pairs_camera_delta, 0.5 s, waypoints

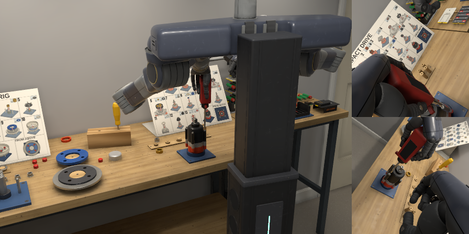R 267 -162 1634, 3 94 35, -94 15 -31, 7, tips 18 31 106, 18 63 108, 6 44 74, -10 40 66, -21 39 59. L 116 -94 1550, 4 91 40, -10 40 -91, 35, tips 22 -20 124, 21 -71 125, 3 -68 125, -12 -63 121, -28 -66 109. Base. Camera 743, -2 -93 -36

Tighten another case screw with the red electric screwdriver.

R: position x=+0 y=+1 z=+1 rotation rx=-0.1 ry=+0.0 rz=+0.0 grip=-1 thumb thumb_x=+0 thumb_y=-1 thumb_z=+1 index index_x=+0 index_y=+0 index_z=+0 middle middle_x=+0 middle_y=-1 middle_z=-1 ring ring_x=+0 ring_y=+0 ring_z=+0 little little_x=+0 little_y=+0 little_z=+0 | L: position x=-1 y=-8 z=-2 rotation rx=-0.6 ry=-5.7 rz=-1.9 grip=-15 thumb thumb_x=+0 thumb_y=-46 thumb_z=-20 index index_x=-2 index_y=+26 index_z=-8 middle middle_x=+1 middle_y=+12 middle_z=-5 ring ring_x=+0 ring_y=+5 ring_z=-2 little little_x=+0 little_y=+0 little_z=+0 | base forward=+0 left=+0 turn_left=+0.0
